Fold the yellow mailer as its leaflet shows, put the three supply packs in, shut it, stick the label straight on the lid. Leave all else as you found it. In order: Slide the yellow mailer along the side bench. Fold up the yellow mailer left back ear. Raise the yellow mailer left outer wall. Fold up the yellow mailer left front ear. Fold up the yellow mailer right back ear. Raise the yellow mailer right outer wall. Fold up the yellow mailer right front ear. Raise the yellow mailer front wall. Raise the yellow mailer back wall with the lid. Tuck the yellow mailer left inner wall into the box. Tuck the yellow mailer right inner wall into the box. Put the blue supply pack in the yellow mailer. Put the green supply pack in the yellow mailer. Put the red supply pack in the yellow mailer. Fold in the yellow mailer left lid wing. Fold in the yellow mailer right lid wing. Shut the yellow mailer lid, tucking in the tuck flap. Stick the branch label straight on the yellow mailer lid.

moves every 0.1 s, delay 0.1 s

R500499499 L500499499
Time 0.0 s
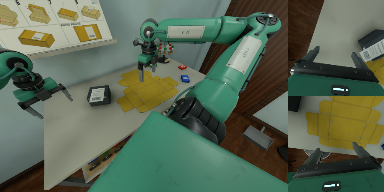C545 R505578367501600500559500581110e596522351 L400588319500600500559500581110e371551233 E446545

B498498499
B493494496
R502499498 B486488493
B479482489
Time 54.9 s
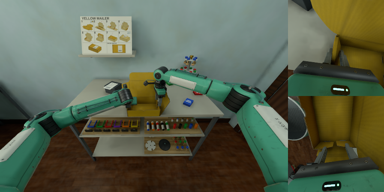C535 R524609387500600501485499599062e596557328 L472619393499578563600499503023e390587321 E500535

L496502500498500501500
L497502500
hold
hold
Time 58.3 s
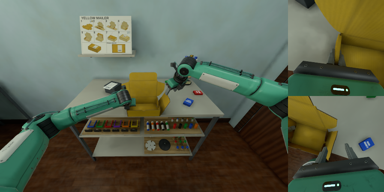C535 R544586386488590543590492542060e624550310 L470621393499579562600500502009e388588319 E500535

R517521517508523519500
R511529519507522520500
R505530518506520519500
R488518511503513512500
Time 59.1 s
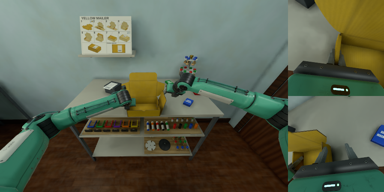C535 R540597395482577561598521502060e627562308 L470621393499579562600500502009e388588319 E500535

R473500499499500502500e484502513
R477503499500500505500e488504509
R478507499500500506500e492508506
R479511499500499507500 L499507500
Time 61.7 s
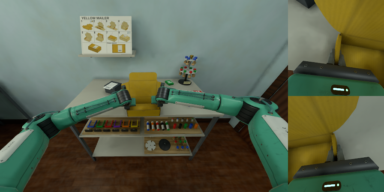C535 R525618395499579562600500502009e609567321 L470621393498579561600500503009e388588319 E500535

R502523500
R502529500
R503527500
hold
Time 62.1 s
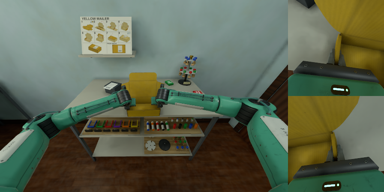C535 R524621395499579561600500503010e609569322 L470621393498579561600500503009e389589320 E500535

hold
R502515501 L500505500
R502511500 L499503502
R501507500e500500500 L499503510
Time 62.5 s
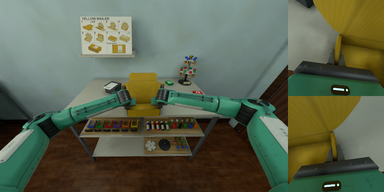C535 R525621395499579561600500503009e609569322 L470621393498579561600500503009e389589320 E500535

R501504502e498499501 L498503521
R499503510500499500500e496500502 L497503527
R498503518e494501503 L496503528
R498503522e492501504 L496503519
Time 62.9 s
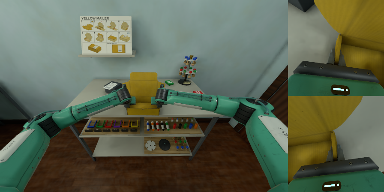C535 R525621397501579561600499498009e607569323 L470621399501579561600500499010e390588320 E500535

R498503521 L497503509
R500503513
R501503506
hold
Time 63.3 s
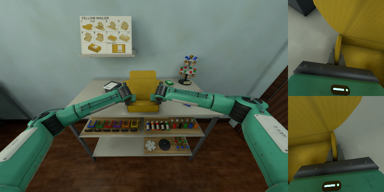C535 R524621405499579561600500503009e604568324 L470621403498579561600500503009e392587321 E500535

hold
R500500500500500500500 L500500500500500500500
hold
hold
hold
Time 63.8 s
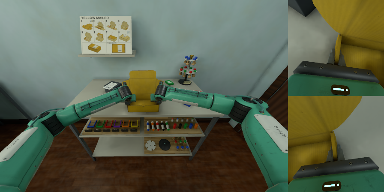C535 R524621405499579561600500503009e604568323 L470621403498579561600500503009e392587321 E500535

R500499499 L500499499
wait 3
R500499499500500500523 L500499499500500500523
hold
hold
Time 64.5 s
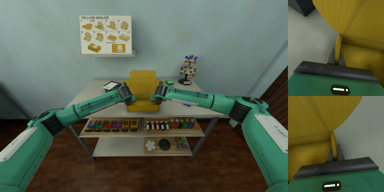C535 R524621404499579561600500503013e604568323 L470621403498579561600500502013e392587321 E500535

hold
hold
R501489496 L500490495501500500500
R502474490 L500475489
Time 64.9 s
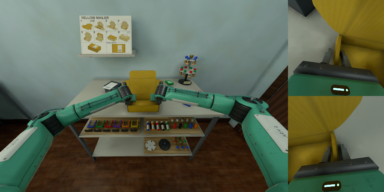C535 R524621404499579561600500503032e604568323 L470621403498579561600500503032e392587321 E500535

R502462485 L500462484
R501459483500500500511e507481498 L500458482
R515467488500505501500e510483495 L490466477499501501500e499491501
R537480495498512501522e518489490 L474479467496503502500e471488486
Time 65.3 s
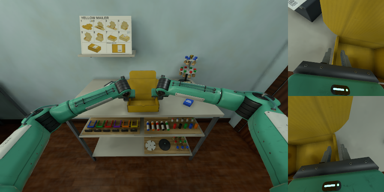C535 R525605399499579561600500502042e607562322 L469606396498579562600500502032e390582321 E500535

R552490500497516501500e522495487 L463488460495505502500e459488477
R555490501497516501511e522496486 L459488457495505502500e457489472
R556491501497517501500e520497486 L459489457495504502500e461493470
R557491501497517501511e518497487 L460489458495504502500e461491467
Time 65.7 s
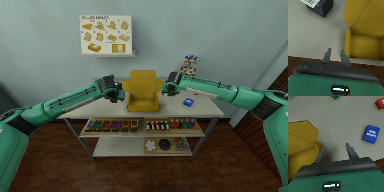C535 R547600399511582557598501479065e617558316 L454599379500583556600503496032e375577312 E500535

R556491501496517500500e518496486 L460490457494505503500
R556490501496517500511e516496487 L460489457494505503500
R555490501497517501500e514497488 L460489458494505503500
R555492500497517501508e513496488 L460489458494504502500
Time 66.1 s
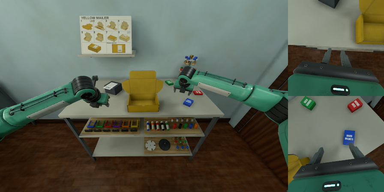C535 R571597399523585548589501455087e625557310 L437595361500587550599506488032e358573297 E500535

R551497501497515500500 L460490457494504502500
R544503503498513500500 L460488458495505503500
R529521506499509500500 L470492468496504502500
R512541509 L486496485
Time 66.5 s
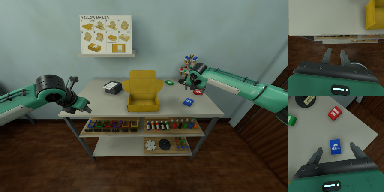C535 R592597401532586539578500437095e630555305 L420590344500590544598509481032e345568277 E500535

R502539508500501500500
R500519504
hold
hold
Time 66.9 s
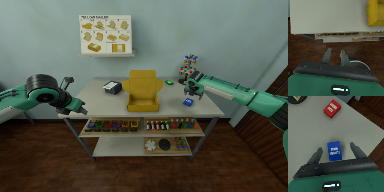C535 R593609403533587538576499435095e629561306 L418590342500591542598509480032e343567272 E500535

hold
hold
hold
L501499499
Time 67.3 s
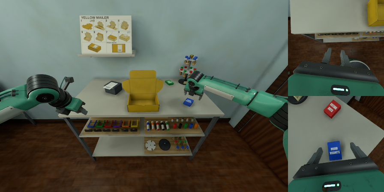C535 R593609403533587538576500435095e629561306 L418590342500591542598509480032e343567272 E500535

hold
hold
R499501499500500500497
R493511500500501500500e494501506
R489523501500501500497
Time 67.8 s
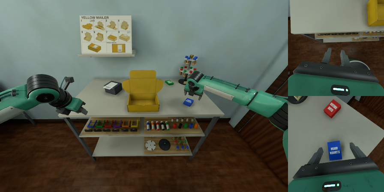C535 R593609403533587538576500435092e629561306 L418589342500591542598509480032e343567272 E500535

R491529501500501500500
R497528501500501500497
R500516500
R501504499500500500497
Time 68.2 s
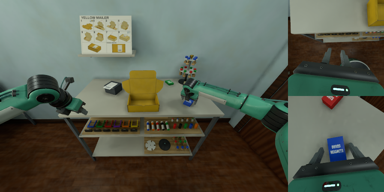C535 R590621404533587537575499434086e626566309 L418590342500591542598509480032e343567272 E500535

hold
R500499499500500500497
hold
R500500499500500500497
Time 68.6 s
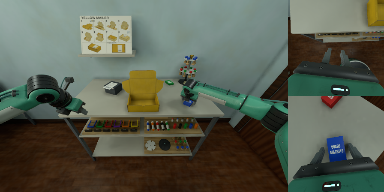C535 R590622404533587537575499434080e626566309 L418590342500591542598509480032e343567272 E500535

hold
R500499499500500500497
hold
R500499499500500500497
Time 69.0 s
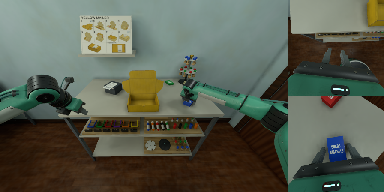C535 R590622404533587537575499434074e626566309 L418590342500591542598509480032e343567272 E500535

hold
R501499499501500500497
hold
R500499499500500500497
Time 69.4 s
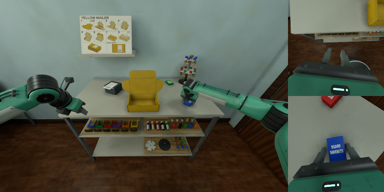C535 R590622404533586538575499434068e626566309 L418590342500591542598509480032e343567272 E500535

R500499499
R500499499500500500497
hold
R500499499500500500497
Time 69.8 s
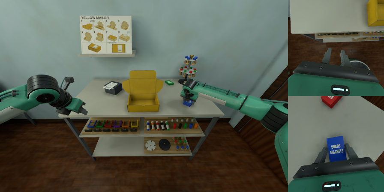C535 R590622404533587537575499434062e626566309 L418590342500591542598509480032e343567272 E500535

hold
R500499499500500500497
hold
R501499499500500500497
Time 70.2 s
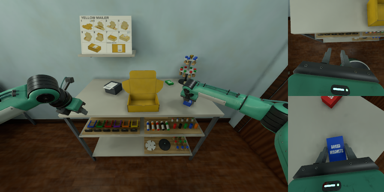C535 R590622404533587537575499434056e626566309 L418590342500591542598509480032e343567272 E500535

hold
R501499499500500500497
R500499499
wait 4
R500498499
L500499498
hold
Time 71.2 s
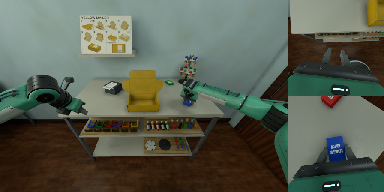C535 R590622404533587537575499434054e626566309 L418590342500591542598509480032e343567272 E500535

hold
hold
R500480498
R500459497
R500444495e502477498
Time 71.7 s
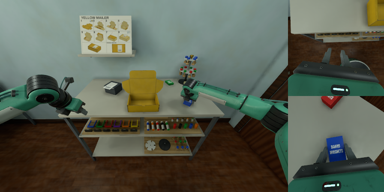C535 R590619404534587537575499434054e626565308 L418590342500591542598509480032e343567272 E500535

R497445492500499501500e501476499
R480459492500496501500e496481502
R461479492500492500500 Le502501503
R447492493500489499500 L500499500
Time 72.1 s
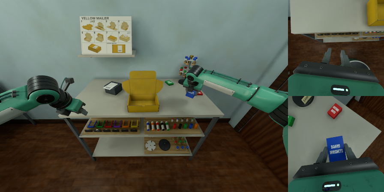C535 R586598402532587538577500436054e627556308 L418590342500591542598509480032e342567272 E500535

R441497493500488500500
R440501492500488500500
R440500493500487500500
R440500492500487500500
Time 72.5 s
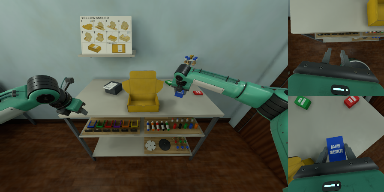C535 R562597399525587543587499450054e619555315 L418590342500591542598509480032e343567272 E500535

R441500492500488501500e471498517
R441499493500488501500
R441499493500487500500
R440500492500487500500
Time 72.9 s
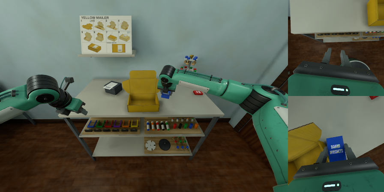C535 R536597396517587547595499467054e606554322 L418590342500591542598509480032e343566272 E500535

R441500492500487501500e465500514
R441499493500488501500e462498513
R441499493501488501500e460499512
R441500492501487500500
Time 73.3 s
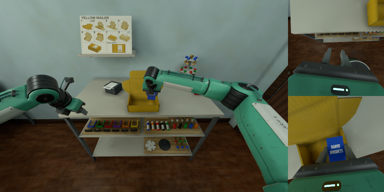C535 R510597394507587549599499486054e591554329 L418590342500591542598509480032e343566272 E500535

R445499492500488500500
R466499495500493501500
hold
R502499499
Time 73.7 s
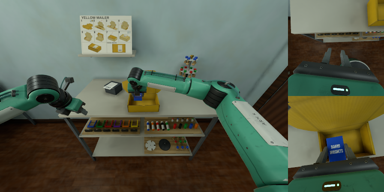C535 R488597391500587549600499502054e576555332 L418590342501591542598509480032e343566272 E500535

hold
hold
hold
R500514510500499500500
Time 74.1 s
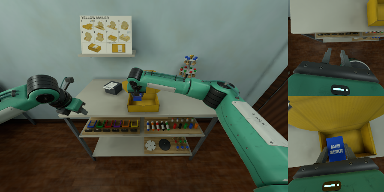C535 R488597391499587550600500502054e576555332 L418590342500591542598509480032e343566272 E500535

R499531520e490515502
R500542517
R500542507
R501536501
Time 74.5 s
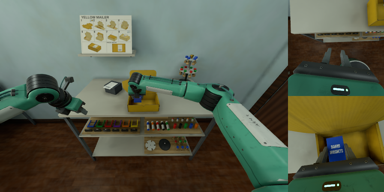C535 R488608397499587549600500503054e573560333 L418589342500591542598509480032e343566272 E500535

R502528499501500500511
R501514499
R501503499
hold
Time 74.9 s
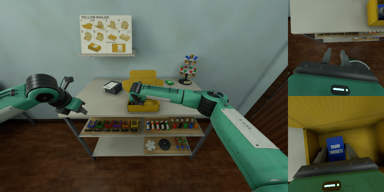C535 R488621398499587550600500503065e573567333 L418589342500591542598509480032e343566272 E500535

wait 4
L502498499
hold
hold
hold
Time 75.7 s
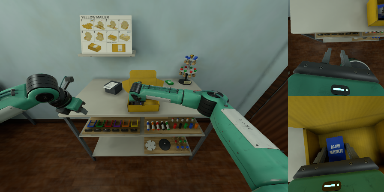C535 R488621398499587550600500503065e573567333 L419589342500591542598509480032e343566273 E500535

R502480496500500500503e502487500
R502460492500500500506
R501447487
R504449483
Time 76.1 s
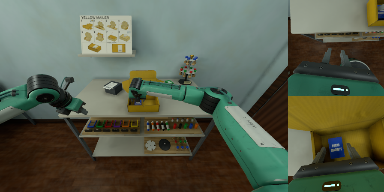C535 R488611396499587550600500503071e574563333 L419590342500591542598509480032e343566272 E500535

R522464479499499499500e525483495
R541483474499498499500e542489491
R551493473499498499500
R552495472498498499500
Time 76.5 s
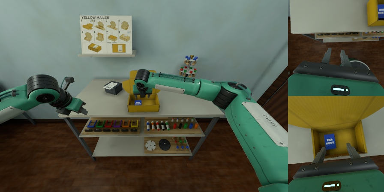C535 R499598386499587549600499505071e585555330 L419590342501591542598509480032e343566272 E500535

R551495472498497498500
R550495472498497498500e548496478
R551495471498498498500
R552494471498498498500
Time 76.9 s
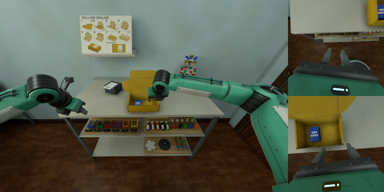C535 R520595374499588547600497509071e607554322 L418590342501591542598509480032e343566272 E500535

R552495472
R551495472499498499500
R551495471498498498500e543500462
R551495472498498498500e542499458
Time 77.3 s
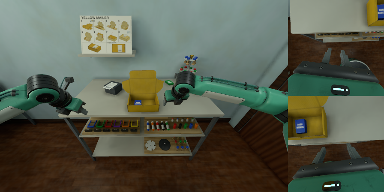C535 R542593362499589546599495512071e627554308 L418590342501591542598509480032e343566272 E500535

R551495472498498498500e539500455
R551495471498498498500e536502452
R551494472499498498500e534503448
R551494472499498498500
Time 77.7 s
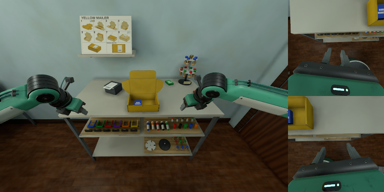C535 R563591350500590544599493515071e644554288 L418590342500591542598509480032e343566272 E500535

R550494471498498499500
R546494473498498499500
R529496483
R510499494
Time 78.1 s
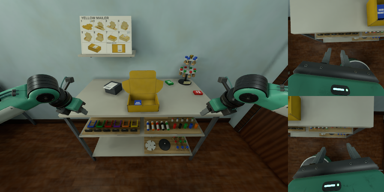C535 R583589339500591542598492518071e656557264 L418589343500591542598509480032e343567273 E500535

hold
R499500501500500499500
hold
hold
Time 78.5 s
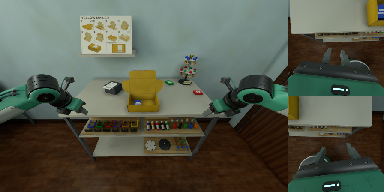C535 R584589338500591542598491519071e657557260 L418590343500591542598509480032e343567273 E500535

L500499499
R499499499
L499500499
hold
L499499499
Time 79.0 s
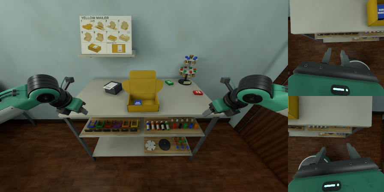C535 R584589338501591542598491518071e656557261 L418590343500591542598509480032e343567273 E500535

hold
hold
B503500500
B512500501
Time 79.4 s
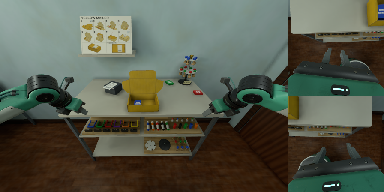C535 R584589338501591542598491518071e656557261 L418590343500591542598509480032e343566272 E500535

B525500501
B537500502
B547500503
B554501503
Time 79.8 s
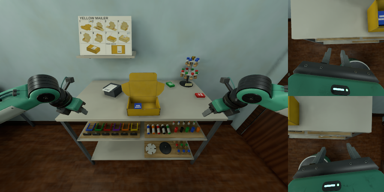C535 R584589339501591542598491518071e656557259 L418590343500591542598509480032e343567271 E500535

B558501503
B557500503
B554500503
B548500503
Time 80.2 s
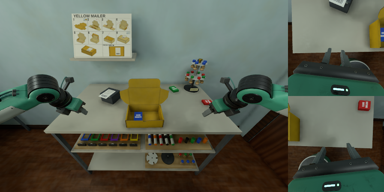C535 R584589338501591542598491518071e657557257 L418590343500591542598509480032e343566269 E500535

B540500502
B528500502
B515501501
hold
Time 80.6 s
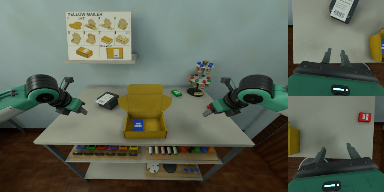C535 R584589338501591542598491518071e657557258 L418590342500591542598509480032e342566270 E500535

hold
hold
hold
hold
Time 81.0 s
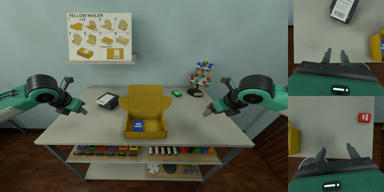C535 R584589338501591542598491518071e657557261 L418589343500591542598509480032e342566273 E500535

hold
hold
R497500522501499501503
R495501546501497502507
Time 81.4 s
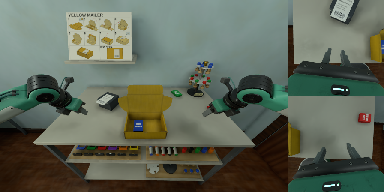C535 R584589339500591542598491519071e656557261 L418589343500591542598509480032e343567273 E500535

R493503557501496502500
R493502556501496502503
R493501554502497502500e483497535
R493501554502497502503
